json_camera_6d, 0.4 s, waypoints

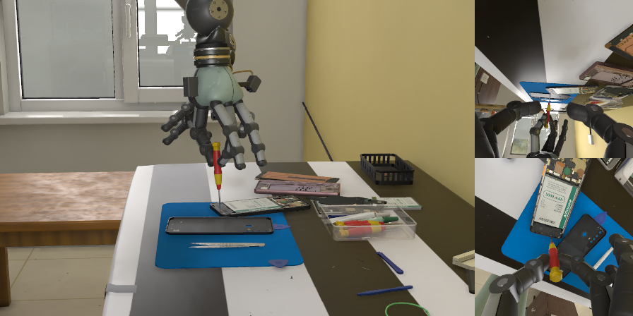R -33 -2 1139, 5 99 11, 69 5 -73, 5, tips 0 -12 144, 23 78 145, 0 11 146, -23 78 145. L -34 -38 1350, 3 85 -53, 100 -1 5, 29, tips 0 24 129, 23 -102 129, 0 -23 131, -23 -103 129. Base. Camera 1051, 0 -97 -22
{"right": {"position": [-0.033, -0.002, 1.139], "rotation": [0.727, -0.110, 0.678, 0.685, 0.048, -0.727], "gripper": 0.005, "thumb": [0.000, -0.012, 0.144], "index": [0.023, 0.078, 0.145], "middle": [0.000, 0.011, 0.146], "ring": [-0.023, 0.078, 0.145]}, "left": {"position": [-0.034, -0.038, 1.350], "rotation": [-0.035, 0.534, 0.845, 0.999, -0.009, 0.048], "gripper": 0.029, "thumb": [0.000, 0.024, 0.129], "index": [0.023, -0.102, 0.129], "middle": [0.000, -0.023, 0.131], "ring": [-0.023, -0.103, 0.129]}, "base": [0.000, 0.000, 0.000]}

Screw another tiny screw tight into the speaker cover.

{"right": {"position": [-0.033, 0.000, 1.142], "rotation": [0.982, 0.080, -0.169, -0.177, 0.105, -0.979], "gripper": 0.000, "thumb": [0.000, 0.006, 0.136], "index": [0.023, 0.078, 0.145], "middle": [0.000, -0.018, 0.130], "ring": [-0.023, 0.078, 0.145]}, "left": {"position": [-0.034, -0.038, 1.350], "rotation": [-0.036, 0.533, 0.845, 0.999, -0.009, 0.048], "gripper": 0.029, "thumb": [0.000, 0.024, 0.129], "index": [0.023, -0.102, 0.130], "middle": [0.000, -0.023, 0.131], "ring": [-0.023, -0.103, 0.129]}, "base": [0.000, 0.000, 0.000]}
